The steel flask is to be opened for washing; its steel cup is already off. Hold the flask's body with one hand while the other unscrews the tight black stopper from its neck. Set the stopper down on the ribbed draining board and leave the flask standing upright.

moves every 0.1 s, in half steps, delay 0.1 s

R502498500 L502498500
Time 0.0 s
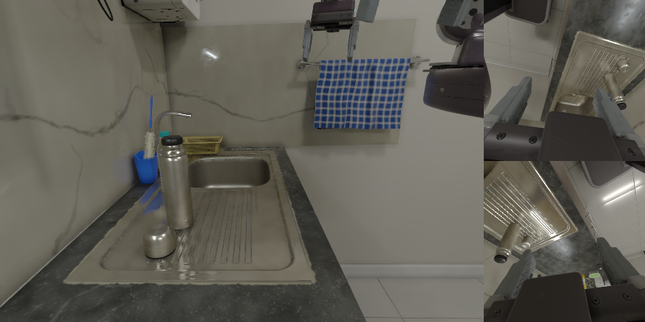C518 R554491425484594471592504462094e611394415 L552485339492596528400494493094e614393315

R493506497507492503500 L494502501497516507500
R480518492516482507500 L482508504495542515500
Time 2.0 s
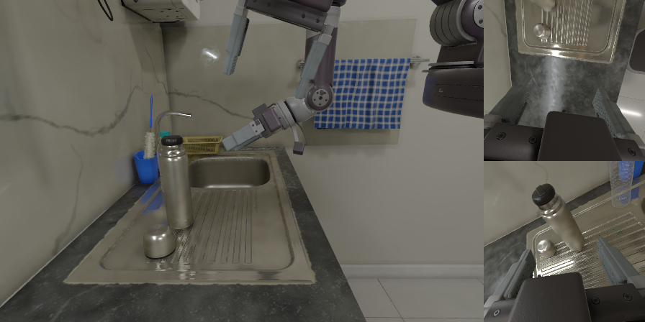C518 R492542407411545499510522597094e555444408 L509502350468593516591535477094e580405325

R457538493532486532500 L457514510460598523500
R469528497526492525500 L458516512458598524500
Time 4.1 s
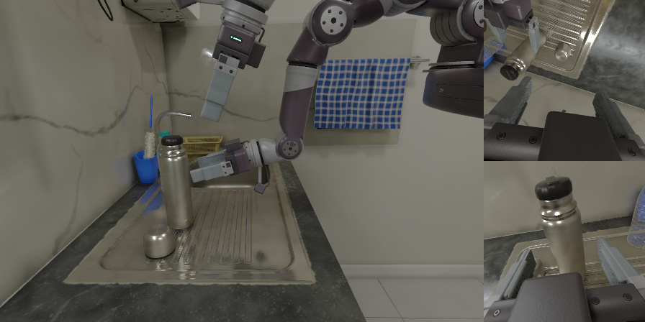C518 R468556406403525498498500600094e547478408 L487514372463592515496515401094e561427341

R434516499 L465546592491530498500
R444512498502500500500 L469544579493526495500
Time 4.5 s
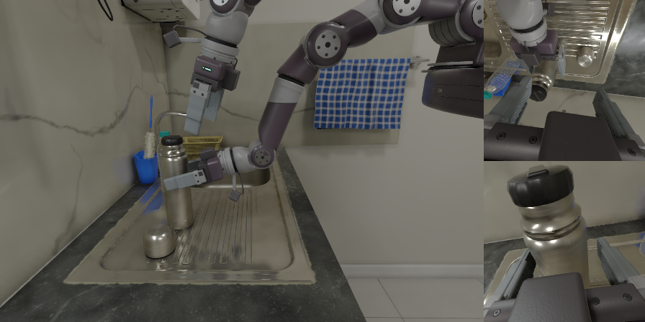C518 R455560406403525498498500600094e547486408 L480522390469594516478509403094e554443349

R487500497 L494516518
hold
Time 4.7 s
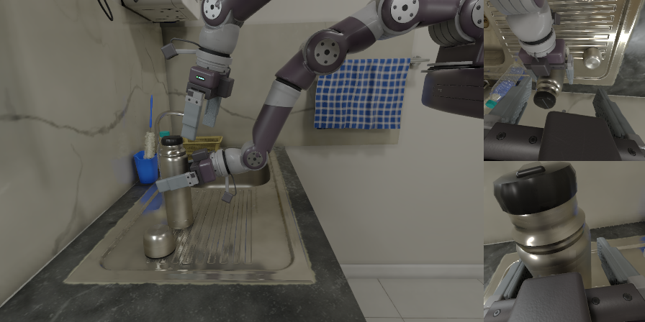C518 R451561406403525498498500600094e547489408 L478526394472595516473508404094e552452352

hold
hold
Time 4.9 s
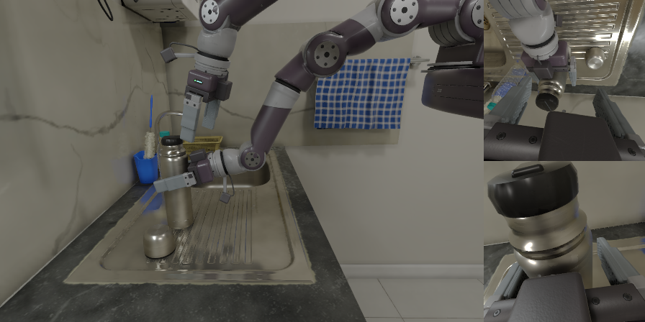C518 R450561406403525498498500600094e547489408 L478527395472595516472508404094e552454352

L503498497500500500500
hold
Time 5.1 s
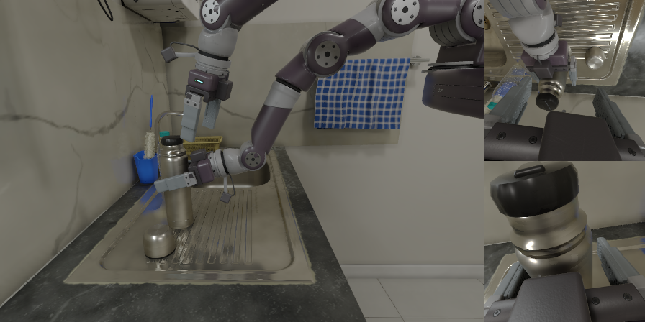C518 R451561406403525498498500600094e547489408 L478527395472595516472508404094e552454352

R502498500500500500460
R502496500500500502460
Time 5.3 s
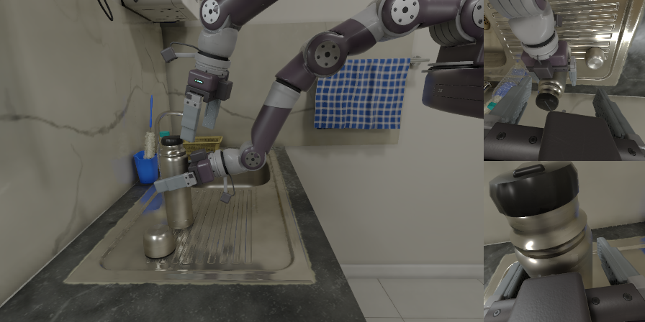C518 R450561406403525498498500600093e547489408 L478527395472595516472508404094e552454352

R503496497500500502460
R503498497500500500490
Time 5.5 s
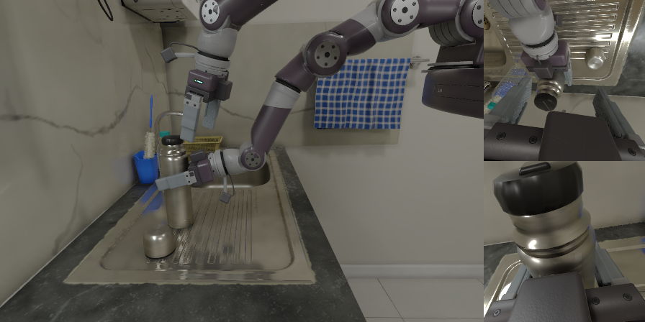C518 R450561406403524498498500600070e547489408 L478527395472595516472508404094e552454352

R505494497501500504490
R511490493504500509490
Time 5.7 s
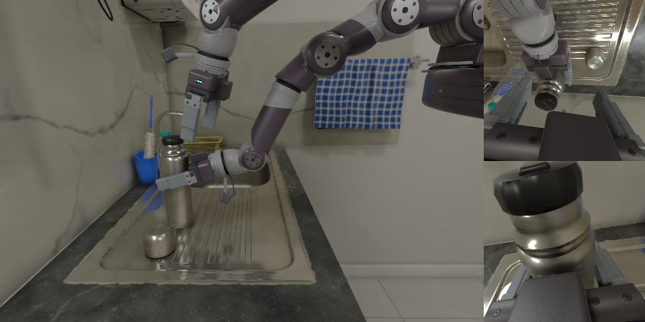C518 R451561406403524498498500600070e547490408 L478527395472595516472508404094e552454352

R520486487507500515500
R525482484511502522500
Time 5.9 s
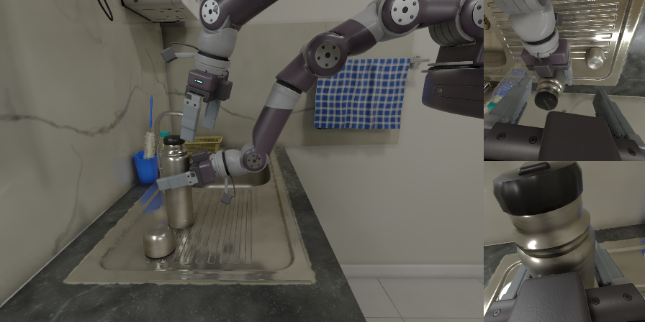C518 R452560406402522498498498600070e547490407 L478527395472595516472508404094e552454352

R529480483514500526500
R531484481514500526500
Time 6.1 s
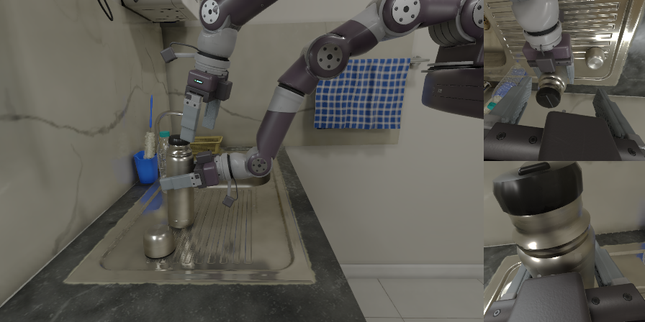C518 R455558404401512500499492600070e548492405 L478527395472595516472508404094e552454352

R529490481511500522500
R522490487510500516500
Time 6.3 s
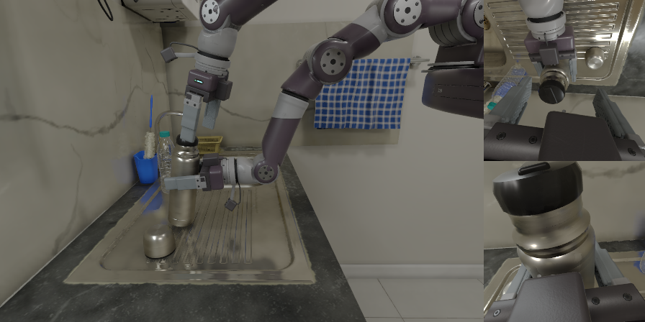C518 R458557402400503500500487599070e550496404 L478527395472595516472508404094e552454352

R514494491507500511500
hold
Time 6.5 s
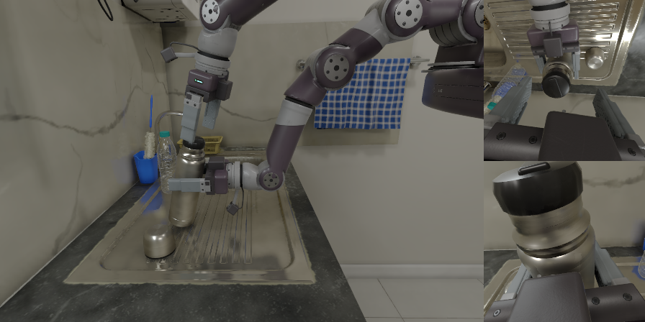C518 R460557401400497500501484599070e550497403 L478527395472595516472508404094e552454352

hold
R502496500
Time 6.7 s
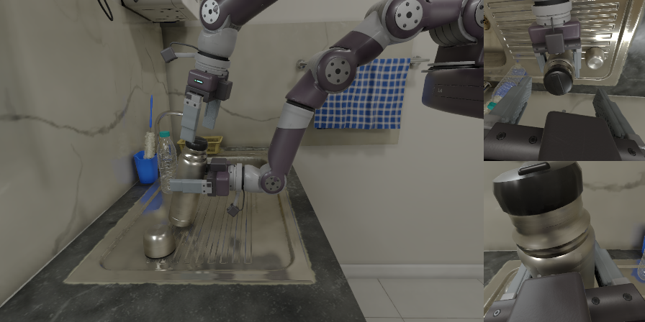C518 R460557401400496500501483599070e551498403 L478527395472595516472508404094e552454352

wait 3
R503496497
hold
hold
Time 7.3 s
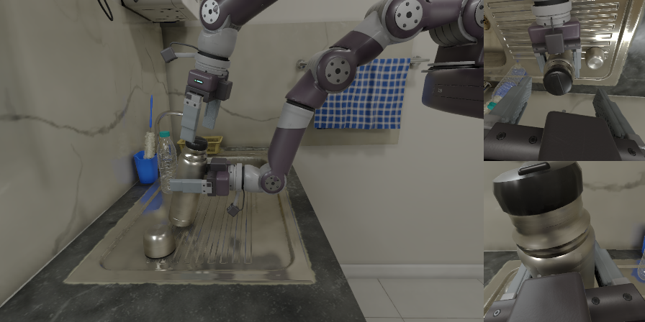C518 R460557400400496500501483599070e550498403 L478527395472595516472508404094e552454352

hold
L501504506500500500484
L499510513
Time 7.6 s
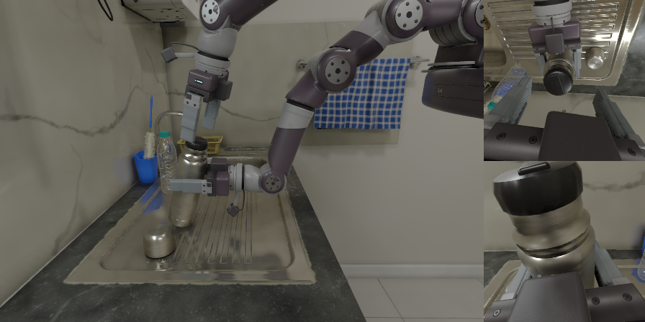C518 R460557400400496500501483599070e550498403 L478527395472595516472508404093e552456353

L497518513
L496524511500500502488
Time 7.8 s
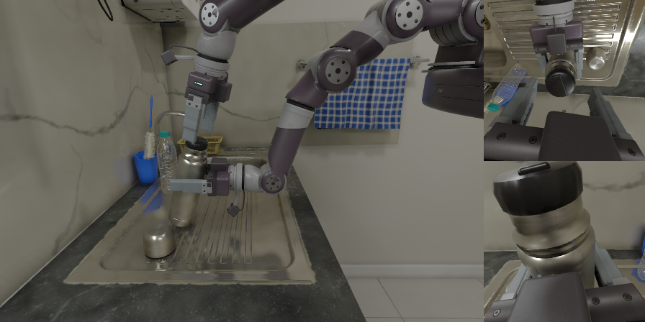C518 R460557400400496500501483599070e550498403 L477528397472595516472508404078e551460354

L497524507
L500516500
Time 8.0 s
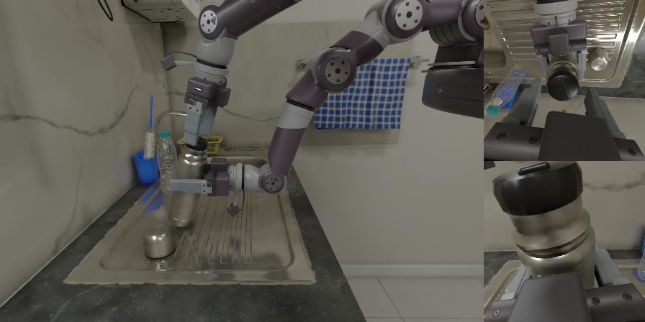C518 R460557400400496500501483599070e550498403 L477531398472595516472508404066e551463354

L503506497
hold
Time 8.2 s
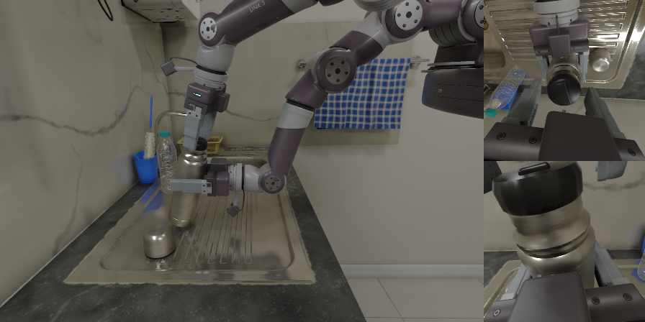C518 R460557400400496500501483599070e550498403 L476533399472595516472508404066e551467354

L505498497
hold
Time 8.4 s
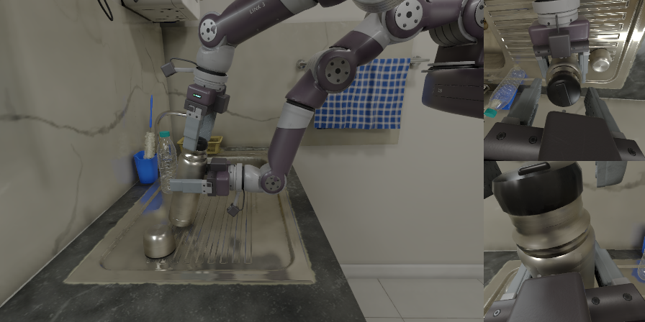C518 R460557400400496500501483599070e550498403 L476533399472595516472508404066e551467354

L503498497500500500460
L503498497500500500460
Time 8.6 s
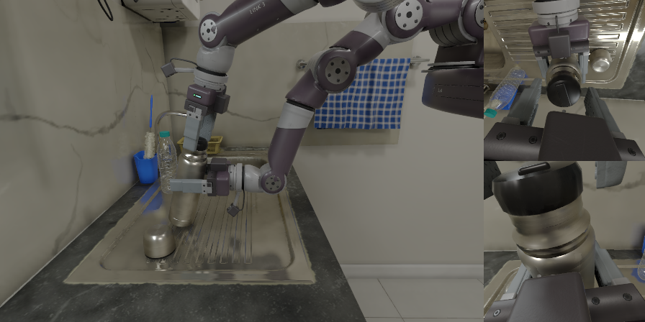C518 R460557400400496500501483599070e550498403 L476533399472595516472508404049e551467354

L505498495500500500460
L505498495500500500490
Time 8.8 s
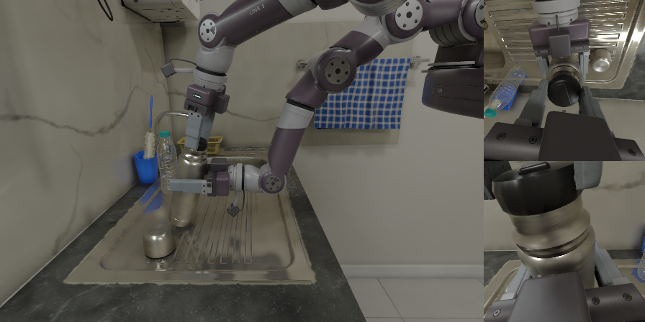C518 R460557400400496500501483599070e551498403 L476534399472595516472508404048e551468354

L505498497502498500490
L507498496505482497490
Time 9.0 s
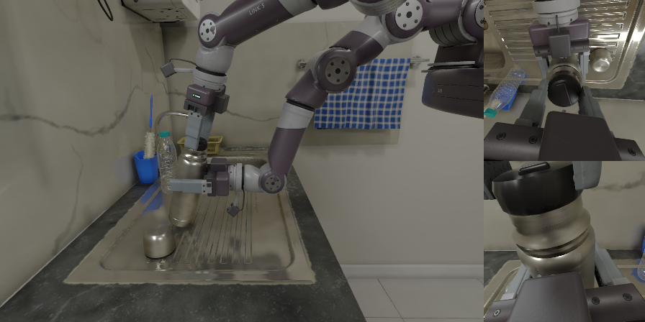C518 R460557400400496500501483599070e550498403 L476534399472595516472508404047e551467354

L507496496511462493500
R502494502 L505498497518438490500
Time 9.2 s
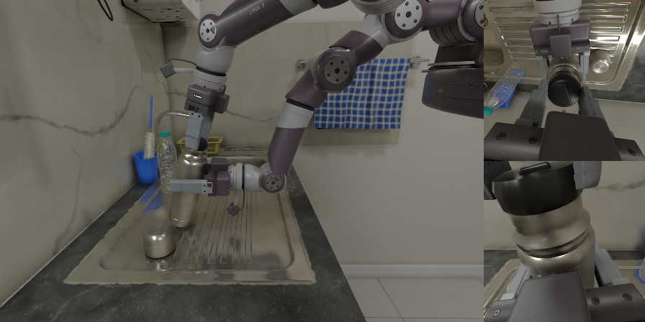C518 R460557400400496497498483598070e550497404 L476534399472595516483511402047e551467354

L505498497524418486500
L505498495529404485500
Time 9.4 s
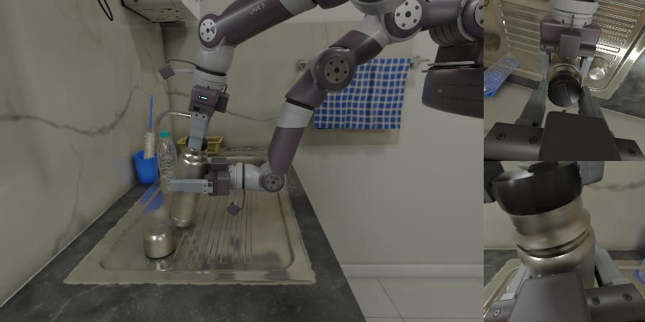C518 R460557400400496498498483598070e550497404 L476533399472595516504518402047e551467354

L505498495531396483500
L505498495531396483500
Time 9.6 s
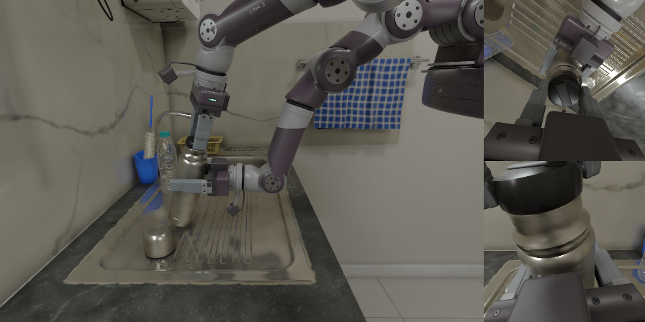C518 R460557400400496500501483599070e550498403 L476533399472595516550529418047e551467354

L505498497529396483500
L507498496529396483500
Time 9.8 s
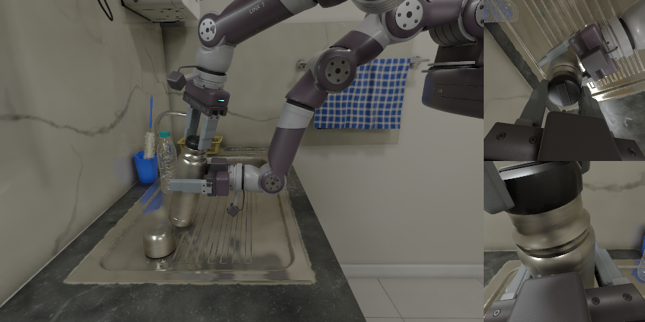C518 R460557400400496500501483599070e550498403 L476533399472595516579532448047e551467354

L507498496531398483500
L505498495531396483500
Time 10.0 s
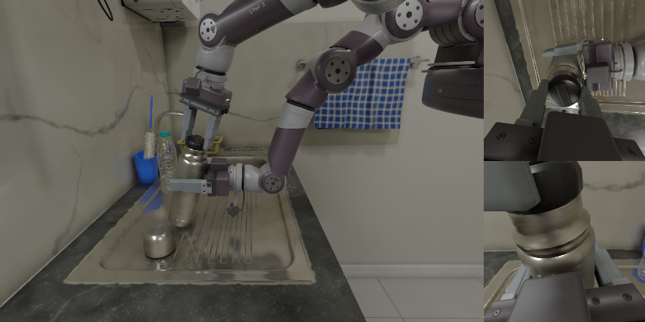C518 R460557400400496500501483599070e551498403 L476533399472594516594531486047e551466354

L505498495531396483500
L505498497531396483500
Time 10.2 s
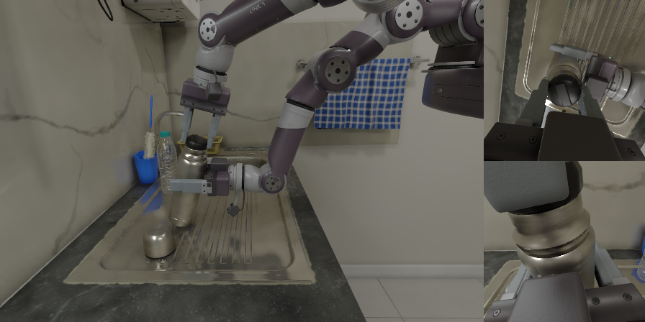C518 R460557400400496500501483599070e550498403 L476533399472594516593523527047e551466354

L505498497531396483500
L505498497531396483500
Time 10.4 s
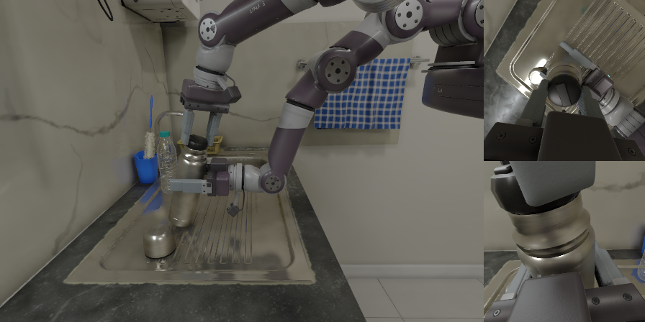C518 R460557400400496500501483599070e550498403 L476533399472594516577512563047e551467354

L505498497531396483500
L505498497531398483500
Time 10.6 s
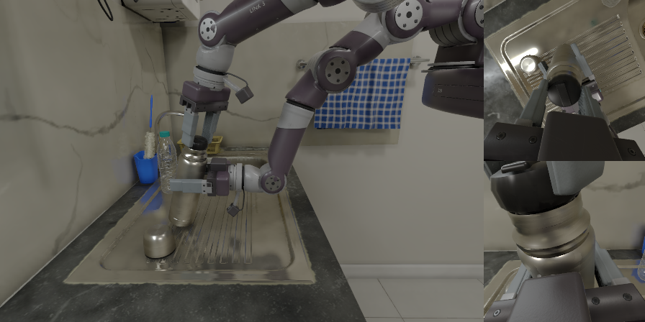C518 R460557400400496500501483599070e550498403 L476533399472595516547499588047e551467354

L505498497531398483500
L505498497531396483500
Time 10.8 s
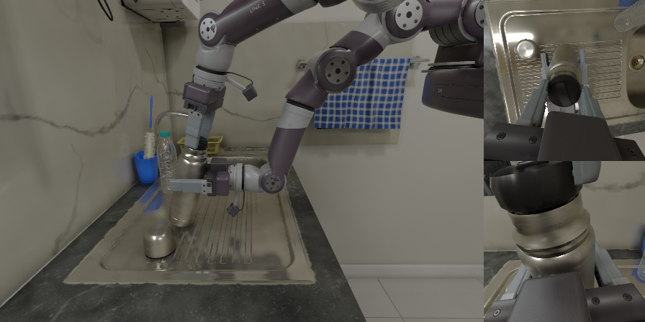C518 R460557400400496500501483599070e550498403 L476533399472595516519489598047e551467354

L505498497531396483500
L505498497531396483500
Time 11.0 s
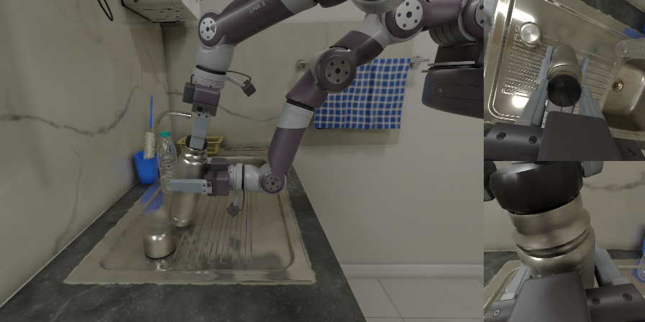C518 R460557400400496500501484599070e550498403 L476533399472595516470475592047e551467354

L505498497531396483500
L505498497531396483500
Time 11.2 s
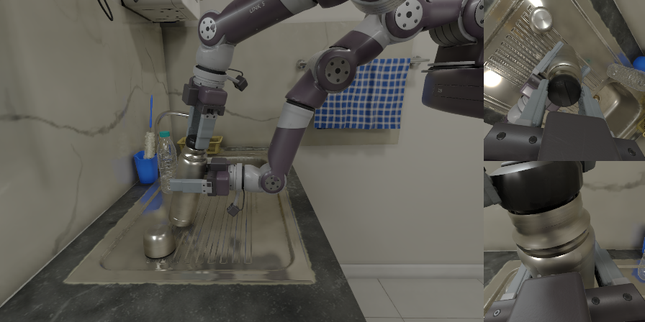C518 R460557400400496500501484599070e550497403 L476533399472595516443470577047e551467354

L505498497531398483500
L505498497529400485500
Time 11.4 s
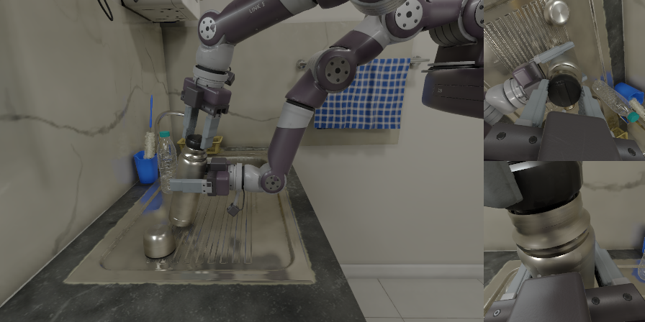C518 R460557400400496500501484599070e550497403 L476533399472595516412468536047e551468354

L505498497527406486500
L505498497522426489500
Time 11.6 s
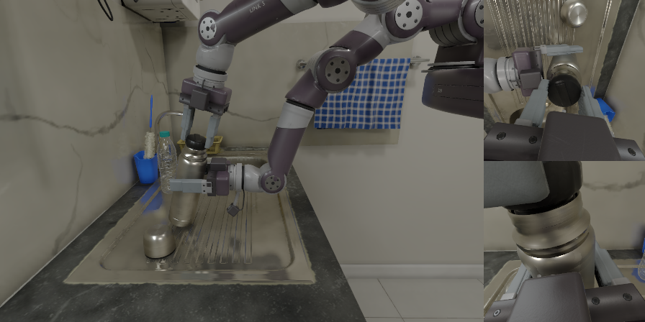C518 R460557400400496500501484599070e550497403 L476533399472595516404471499047e551467354

L505498497517448492517
L505498497509472496500
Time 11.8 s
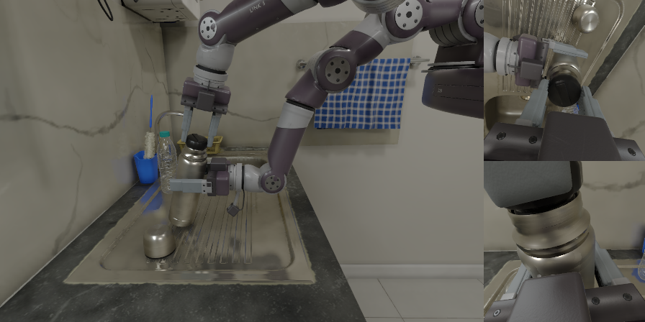C518 R460556400400496500501484599070e550497403 L476533399472595516406475477062e551466354

hold
hold
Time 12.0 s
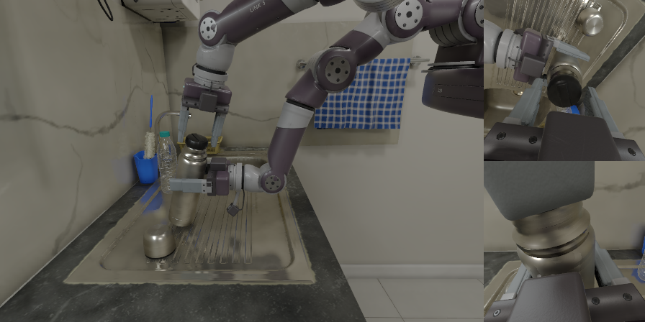C518 R460556400400496500501483599070e550497403 L476533399472595516407477473064e551466354

L505498497498504500500
L505498497493526504500
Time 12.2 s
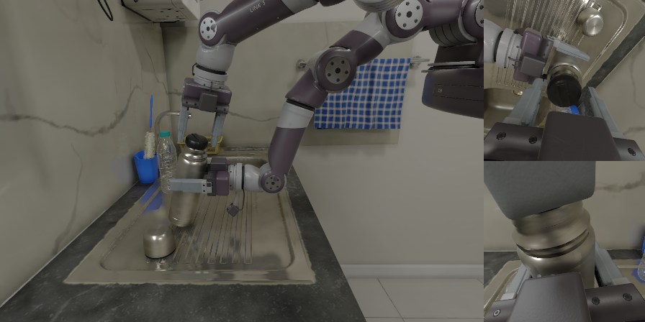C518 R460556400400496500501483599070e550497403 L476533399472595516406476474064e551467354

L505498497486552509500
L503496495478576513500
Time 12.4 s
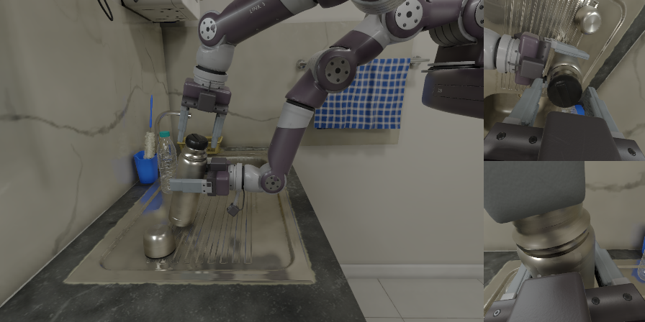C518 R460557400400496500501483599070e550497403 L476533399472595516404472494064e551466354

L505496497473594514500
L505498497471600517500
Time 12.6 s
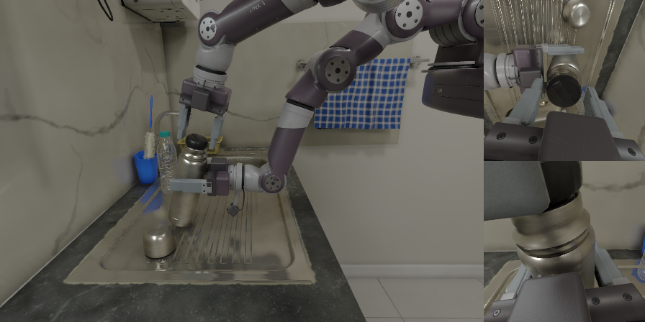C518 R460557400400496500501483599070e550497403 L476533399472595516407469520064e551467354

L505496497471600517500
L505496497469600517500
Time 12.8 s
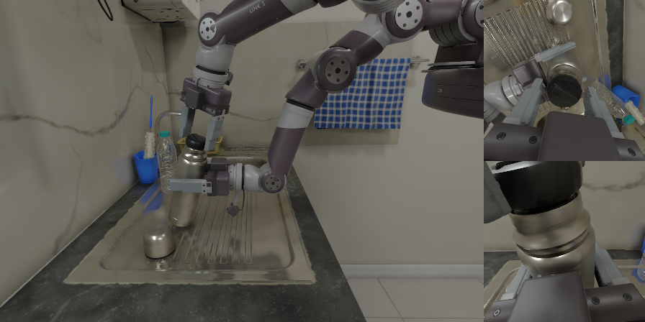C518 R460557400400496500501483599070e550497403 L476533399472595516431468565064e551467354

L505498497469602517500
L505498497471602517500
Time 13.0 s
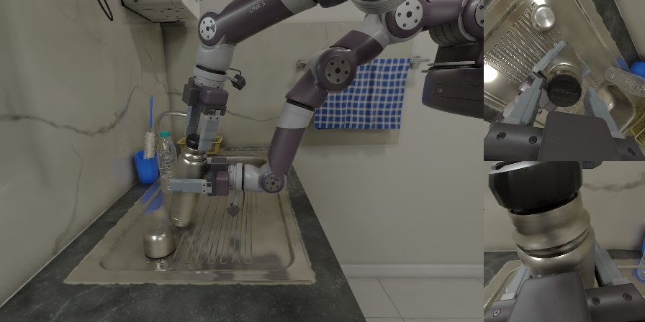C518 R460557400400496500501483599070e550497403 L476533399472595516463474589064e551467354

L505498495471600517500
L505498495469600517500
